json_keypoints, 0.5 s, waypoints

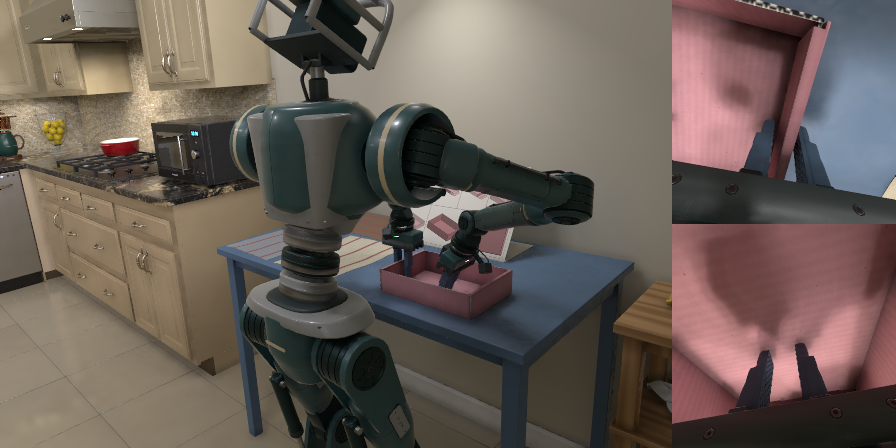R 393 -37 818, 0 41 -91, -100 -1 0, 26. L 390 101 833, 0 0 -100, 0 100 0, 22. Base. Camera -672 -778 1374, 65 70 -28, 72 -69 -7
{"right": {"points": [393.5, -85.8, 927.2, 416.2, -36.5, 817.7, 370.6, -36.9, 817.6]}, "left": {"points": [390.6, 101.4, 953.5, 390.1, 122.0, 833.4, 390.1, 80.0, 833.6]}, "base": [0.0, 0.0, 0.000]}

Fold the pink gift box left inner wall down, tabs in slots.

{"right": {"points": [393.2, -86.2, 918.7, 415.5, -37.8, 808.8, 369.9, -38.1, 808.8]}, "left": {"points": [391.4, 101.0, 997.9, 390.8, 122.3, 877.9, 390.8, 80.2, 877.8]}, "base": [-0.1, 0.0, 0.000]}
